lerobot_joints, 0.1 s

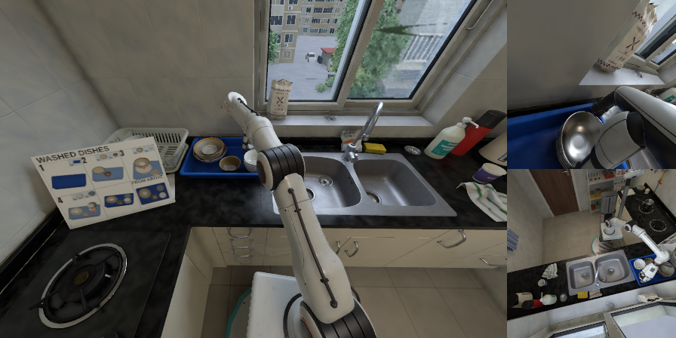R joints -28 52 47 -61 86 54, 803 261 909, -1 0 -100, 74 -67 0, 133, tips 21 -12 176, 33 140 180, 9 145 178, -14 58 91, -30 56 82. Torso joints 411. Base. Camera 23 168 1480, 70 9 -71, 13 -99 0
{"j1.pos": -28.0, "j2.pos": 51.5, "j3.pos": 46.5, "j4.pos": -61.3, "j5.pos": 85.5, "j6.pos": 53.9, "grip.pos": 97, "thumb_x.pos": 21.5, "thumb_y.pos": -11.9, "thumb_z.pos": 176.2, "index_x.pos": 33.4, "index_y.pos": 139.6, "index_z.pos": 179.8, "middle_x.pos": 8.9, "middle_y.pos": 144.7, "middle_z.pos": 178.4, "ring_x.pos": -14.2, "ring_y.pos": 58.0, "ring_z.pos": 91.0, "little_x.pos": -30.5, "little_y.pos": 56.5, "little_z.pos": 81.7, "t1.pos": 411.2, "forward.pos": 0.0, "left.pos": 0.0, "turn_left.pos": 0.0}

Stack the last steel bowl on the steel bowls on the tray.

{"j1.pos": -27.9, "j2.pos": 51.4, "j3.pos": 45.1, "j4.pos": -61.6, "j5.pos": 87.1, "j6.pos": 52.4, "grip.pos": 97, "thumb_x.pos": 21.4, "thumb_y.pos": -11.4, "thumb_z.pos": 176.9, "index_x.pos": 33.7, "index_y.pos": 144.2, "index_z.pos": 178.2, "middle_x.pos": 8.8, "middle_y.pos": 145.0, "middle_z.pos": 178.4, "ring_x.pos": -14.1, "ring_y.pos": 57.9, "ring_z.pos": 92.3, "little_x.pos": -30.6, "little_y.pos": 56.1, "little_z.pos": 83.7, "t1.pos": 411.2, "forward.pos": 0.0, "left.pos": -0.1, "turn_left.pos": 0.0}
